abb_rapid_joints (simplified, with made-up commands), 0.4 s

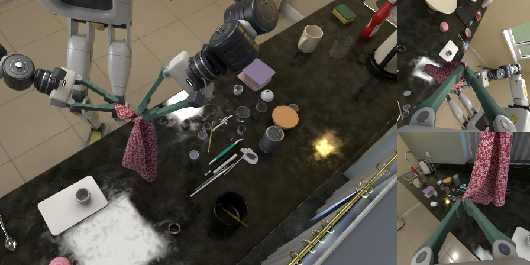R joints 106 14 -86 99 -25 2 -95, 506 220 248, -1 93 -37, 100 -3 -8, 1. L joints 1 146 -1 89 27 55 -8, 628 331 419, 25 -66 -71, -33 -74 58, 1. Torso joints 484. Camera 1053 414 1065, -52 6 -85, -8 99 12
T_ROB_R: MoveAbsJ [106.0,14.4,-85.9,99.1,-25.3,2.3,-94.6], v10, fine, tool0;
T_ROB_R: g_MoveTo 1.4;
T_ROB_L: MoveAbsJ [0.5,146.4,-0.6,89.3,27.3,55.4,-7.9], v10, fine, tool0;
T_ROB_L: g_MoveTo 1.4;
Set_torso [483.7];

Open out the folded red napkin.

T_ROB_R: MoveAbsJ [113.6,16.8,-84.0,106.1,-35.5,-5.5,-80.0], v150, fine, tool0;
T_ROB_R: g_MoveTo 0.2;
T_ROB_L: MoveAbsJ [2.0,144.6,3.8,94.7,13.6,44.0,-4.4], v80, fine, tool0;
T_ROB_L: g_MoveTo 0.0;
